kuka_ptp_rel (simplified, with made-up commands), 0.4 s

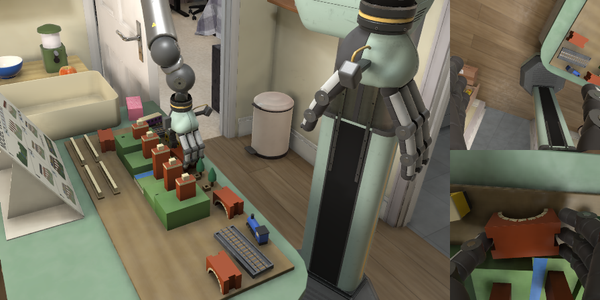R joints 74 68 -124 118 -46 -27 54, 306 -341 49, 0 0 -100, 21 98 0, 74, tips 0 -47 145, 23 45 147, 0 45 147, -23 46 147. L joints 134 32 -132 95 -72 34 -126, 563 253 444, 0 0 -100, 0 -100 0, 126, tips 0 76 145, 23 -74 147, 0 -74 147, -23 -74 147. Torso joints 885. Base. Camera 1055 432 729, -66 -54 -53, -65 76 2

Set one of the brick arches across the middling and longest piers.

R: GRIP(62.9)
R: SET_thumb({thumb_x 0.0, thumb_y 3.1, thumb_z 0.0})
R: SET_index({index_x 0.0, index_y -5.4, index_z 0.0})
R: SET_middle({middle_x 0.0, middle_y -5.7, middle_z 0.0})
R: SET_ring({ring_x 0.0, ring_y -5.5, ring_z 0.0})
